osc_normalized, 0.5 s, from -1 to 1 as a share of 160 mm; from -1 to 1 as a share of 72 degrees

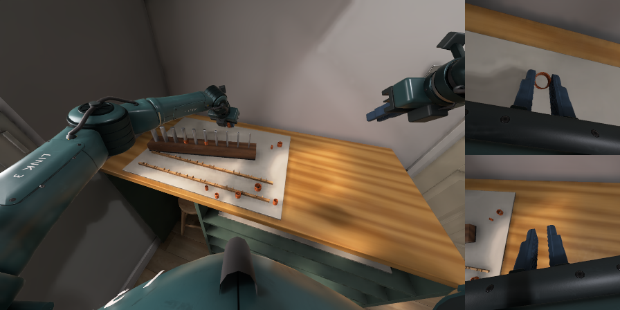R 473 -350 232, 64 0 -76, 0 -100 0, 15. L 721 32 58, 59 -18 -79, -30 -95 0, 21. Base. Head 1 42. Camera 113 2 418, 74 2 -67, 3 -100 0

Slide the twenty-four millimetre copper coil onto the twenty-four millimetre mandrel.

[0.000, 0.000, 0.000, 0.000, 0.000, 0.000, 0.72, -0.206, 0.730, 0.388, 0.001, 0.000, 0.012, 1.00, 0.000, 0.000, 0.000, 0.000, 0.000]
